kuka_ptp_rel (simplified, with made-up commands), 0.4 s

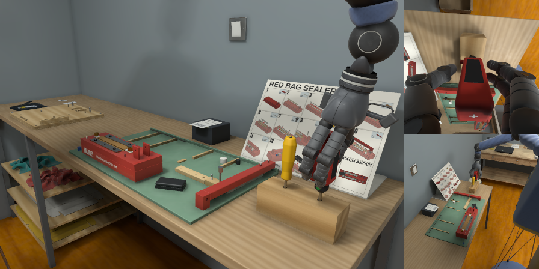R joints 90 54 -119 71 -61 20 -82, 804 -580 145, -4 20 -98, -98 -19 0, 64, tips 0 -44 177, 15 42 178, -15 42 177. Torso joints 901. Camera 260 -917 406, 54 79 -30, 82 -57 0

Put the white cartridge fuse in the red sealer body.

PTP_REL {A1 2.19, A2 0.90, A3 0.36, A4 1.40, A5 -2.24, A6 -0.04, A7 -0.01}
GRIP(66.1)
